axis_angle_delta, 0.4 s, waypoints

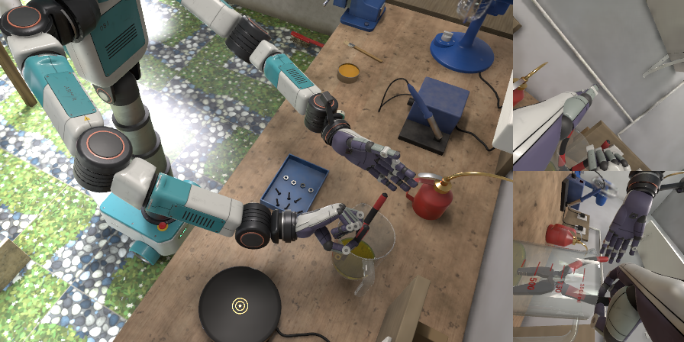R 826 -200 162, 97 -11 -23, 21 87 44, 0, tips 14 37 104, 20 58 103, 7 33 70, -8 29 64, -17 31 56. L 776 -113 238, 27 -96 5, -96 -27 -5, 26, tips 55 -104 74, 26 -140 93, 4 -150 97, -18 -141 93, -40 -121 81. Camera 805 -609 905, -27 51 -82, 88 48 1

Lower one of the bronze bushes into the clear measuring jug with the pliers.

right position: 0.0 0.2 0.0; rotation: 0.85 0.50 -0.19 0.5; gripper: 0.0; thumb: 0.7 1.8 -1.4; index: 0.2 -1.4 -0.9; middle: 0.0 0.0 0.0; ring: 0.0 0.0 -0.1; little: 0.0 0.0 0.1
left position: 0.0 0.0 0.0; rotation: -0.10 0.08 0.99 0.1; gripper: 2.6; thumb: 0.1 0.1 0.1; index: 0.0 0.0 0.0; middle: 0.0 -0.1 -0.1; ring: 0.0 0.0 0.0; little: 0.0 0.1 0.0
